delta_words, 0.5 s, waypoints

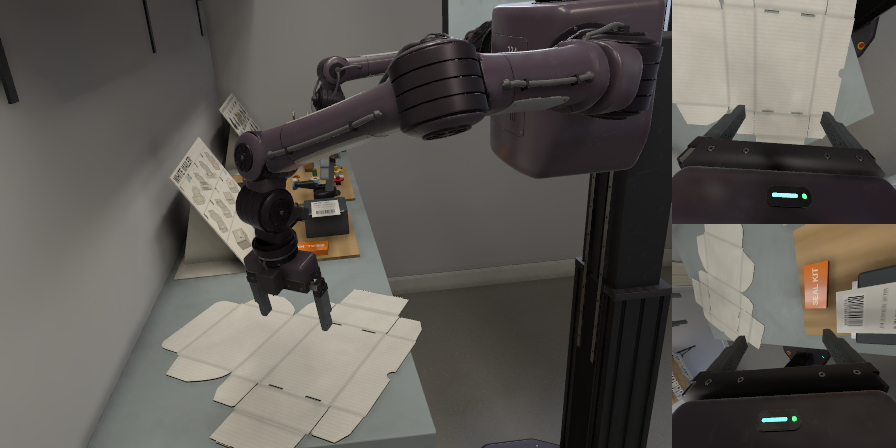R -57 419 1313, -9 85 -51, 4 52 86, 110. L -108 476 784, 9 98 15, 87 0 -49, 110. Base. Camera 1476, -3 38 92, 100 8 0

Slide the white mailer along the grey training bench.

R left 14 down 45 near 177 ccw 19 tipleft 2 L right 0 B500500500
